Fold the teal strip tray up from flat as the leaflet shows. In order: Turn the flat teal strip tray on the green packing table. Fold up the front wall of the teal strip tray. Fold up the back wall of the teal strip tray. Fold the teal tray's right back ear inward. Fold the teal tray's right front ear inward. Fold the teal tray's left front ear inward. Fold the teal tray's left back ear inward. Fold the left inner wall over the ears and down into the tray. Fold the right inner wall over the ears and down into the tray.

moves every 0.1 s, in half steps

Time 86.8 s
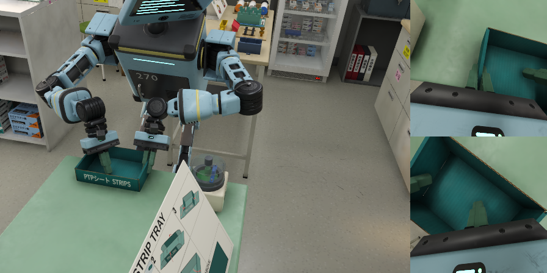C534 R432707491526591467422499437000e368673564 L464703488489576436402500518006e547650531

L502530499
hold
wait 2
L502530499
hold
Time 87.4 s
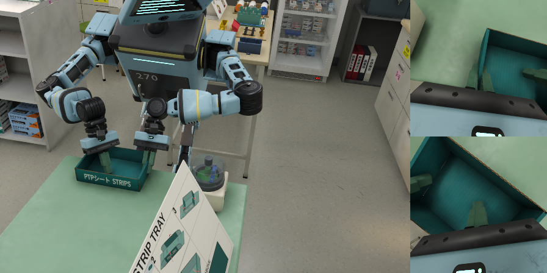C534 R432707491526591467422499437000e368673564 L464703488489576436402500517006e547651531

hold
R498492501 L502516499
R498466501 L502504499
R499430498499504498500 L502502499
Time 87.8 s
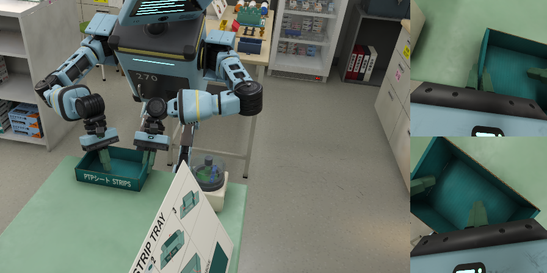C534 R432702492526591468422500437000e368672564 L464703488489576436402500517006e547651531

R497410502494508495500
R482408516486514491500 L500502500
R464418529478520487525 L499502498
R444436541475522486500 L496502488
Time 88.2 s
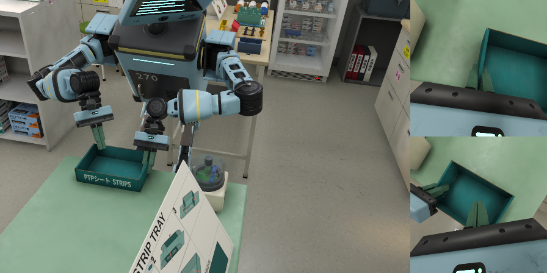C534 R427683496528584454415498447008e360666566 L464703488489576436401500517006e547650531

R433452551474522485540 L495502474
R430460557474522485534 L492502459500500500500
R431464555477522485531 L489502448e482496496
R446470545482518489500 L489502444e479494495
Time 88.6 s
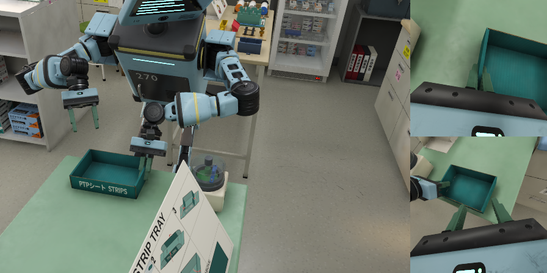C534 R412674508526571434407499462060e343669581 L463703478489577437401500517006e544650531

R463480530487512492500 L490502445
R482490513 L492502456
L495502469
R500500500500500500500 L498502484
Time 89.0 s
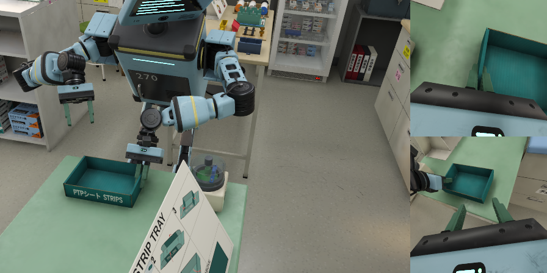C534 R408672511525567430406500466060e338670587 L461703470489576436401500517006e540650530

R500502500
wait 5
L501502502
hold
hold
hold
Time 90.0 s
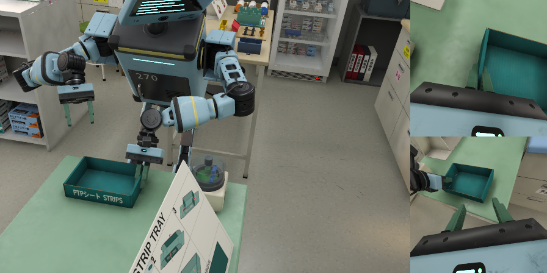C534 R408672511525567430406500466060e338670587 L461703470489576436401500517006e540651530

L498500501502500499534
hold
L500500500
hold
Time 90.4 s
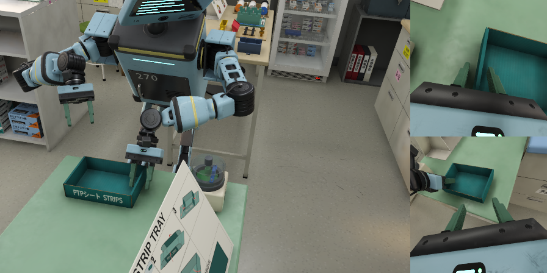C534 R408672511525567430406500466060e338670587 L461703470489577437401500517040e540651530

hold
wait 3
L500492503500500500503
L501474504
L502454509500500500505
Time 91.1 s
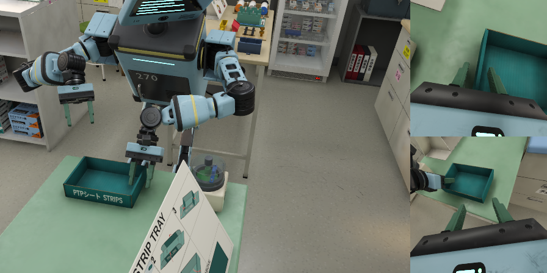C534 R408672511525567430406500466060e338670587 L461701471489577437401500517043e540649530

L502438513
L504430519497510502504
L507430530494522502500e543464511
L512438541492530503504e560470518
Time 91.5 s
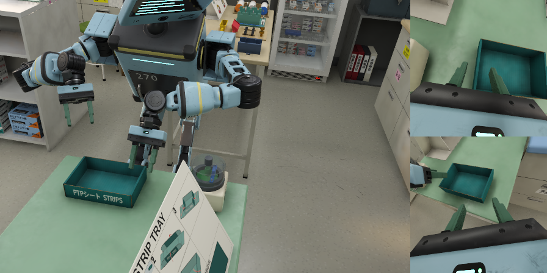C534 R408673511525567430406500466060e338670587 L462686475483575436403500525050e546643531

L515448551491532504500e569478523
L517454557489534505504
L519460563491534504500
L516464555492528503500
